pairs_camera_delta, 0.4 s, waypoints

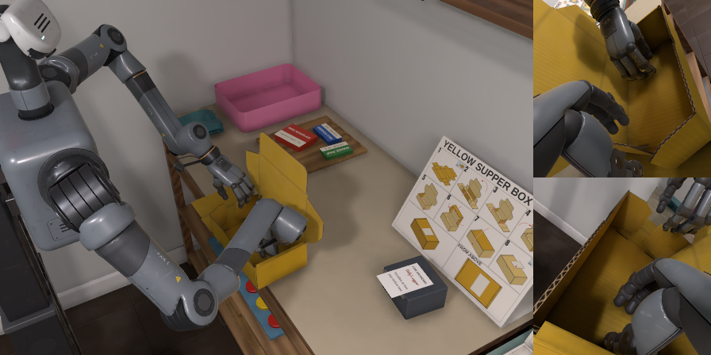R 9 222 1527, 7 80 59, -43 -51 74, 34, tips 17 22 123, 26 72 125, 6 73 125, -15 73 121. L -96 63 1627, 17 72 67, -83 -27 50, 46, tips 17 -15 123, 26 -77 125, 6 -77 124, -15 -78 121. Base. Camera 1123, -6 -79 -61

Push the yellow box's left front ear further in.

R: position x=+2 y=+10 z=+6 rotation rx=-1.2 ry=+0.3 rz=-0.1 grip=+4 thumb thumb_x=+0 thumb_y=+0 thumb_z=+0 index index_x=+1 index_y=+11 index_z=+1 middle middle_x=+0 middle_y=-2 middle_z=+0 ring ring_x=+0 ring_y=+0 ring_z=+0 | L: position x=-11 y=-16 z=+6 rotation rx=-3.9 ry=-15.4 rz=-7.5 grip=-6 thumb thumb_x=+0 thumb_y=-3 thumb_z=+0 index index_x=+0 index_y=+1 index_z=+0 middle middle_x=+0 middle_y=+1 middle_z=+0 ring ring_x=+0 ring_y=+2 ring_z=+0 | base forward=+0 left=+0 turn_left=+0.0
